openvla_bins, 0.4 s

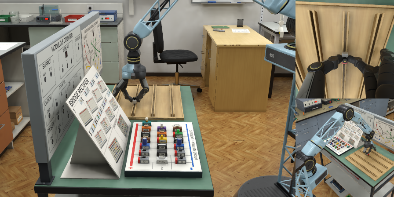R -63 -3 1652, 1 94 35, -100 -1 6, 10, tips 0 -18 174, 30 109 169, 0 16 176, -30 108 169. Camera 630, -1 -94 -35

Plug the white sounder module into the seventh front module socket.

140 105 100 130 114 123 0 128 128 128 128 126 129 128 128 128 128 120 132
